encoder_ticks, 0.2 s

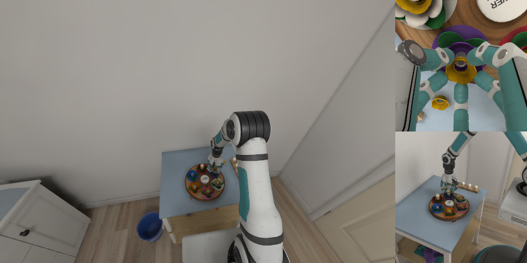R joints 2 38 108 0 34 -10, 569 -15 75, 0 0 -100, 99 15 0, 34, tips 0 -26 146, 23 -8 146, 14 20 146, -14 19 147, -23 -7 147. Torso joints 676. Base. Camera 28 176 873, 77 -10 -63, -13 -99 0
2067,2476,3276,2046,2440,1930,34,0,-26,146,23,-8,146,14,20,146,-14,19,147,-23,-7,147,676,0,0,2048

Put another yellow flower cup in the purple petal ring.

2068,2482,3274,2045,2437,1927,19,0,-24,145,19,-6,144,12,17,145,-11,15,144,-18,-6,144,676,0,0,2048
